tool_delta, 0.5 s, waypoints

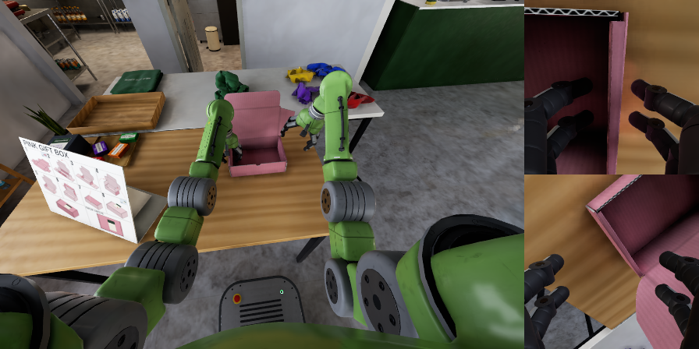R 138 480 535, -25 94 24, -85 -33 40, 91, tips 18 -53 147, 18 54 147, -18 54 147, -18 -54 147. L -146 605 543, -1 100 7, -99 0 -13, 36, tips 18 26 146, 18 -26 146, -18 -26 147, -18 26 146. Base. Camera 1454, 0 81 59, 100 0 0

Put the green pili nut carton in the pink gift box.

R524519501510505477501t500500500i500500500m500500500r500500500 L500524420500498498501t500500500i500500500m500500500r500500500
